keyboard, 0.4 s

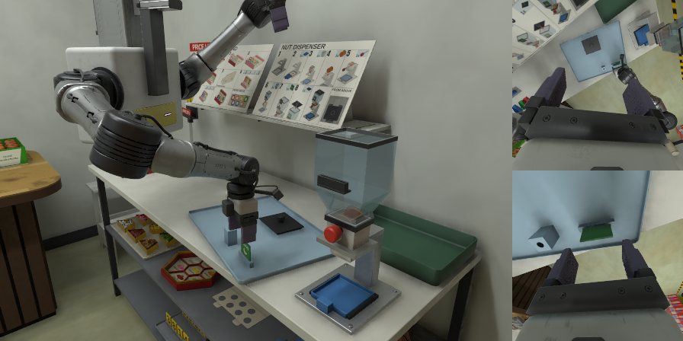R -41 446 836, 0 100 0, 45 0 -89, 72. L 67 -76 1036, 25 97 -1, -5 0 -100, 93. Base. Camera 545, 0 31 95, 100 1 0

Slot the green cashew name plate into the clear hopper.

R> f28 w1
